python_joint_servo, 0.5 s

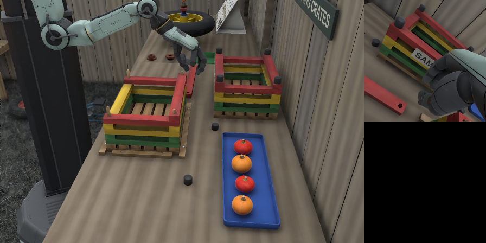R joints -63 2 111 -2 -76 2, 299 460 973, 1 1 -100, 49 87 1, 23, tips 24 59 143, 28 102 150, 5 102 150, -14 48 80. Torso joints 792. Base. Camera 1414 -60 1483, -78 35 -52, 41 91 0
arm.servo_j([-1.098, 0.036, 1.944, -0.028, -1.318, 0.042])
arm.gripper.move(0.023)
arm.move_thumb(0.024, 0.059, 0.143)
arm.move_index(0.028, 0.102, 0.150)
arm.move_middle(0.005, 0.102, 0.150)
arm.move_ring(-0.014, 0.048, 0.080)
torso.move(0.792)
base.move(0.000, 0.000, 0.000)

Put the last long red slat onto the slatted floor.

arm.servo_j([-1.354, 0.076, 1.741, -0.195, -1.199, 0.315])
arm.gripper.move(0.038)
arm.move_thumb(0.020, 0.045, 0.148)
